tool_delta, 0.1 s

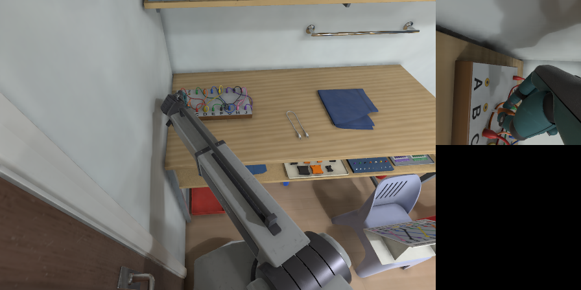R -149 706 768, 54 72 42, -63 2 78, 0, tips 16 41 122, 16 62 122, 7 33 75, -8 29 69, -17 31 61. Base. Head -5 53. Camera 1606, 0 80 60, 100 0 0

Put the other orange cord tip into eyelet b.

R502500503500500500500t500506498i501495499m500500501r500500499l501500500 B500500500
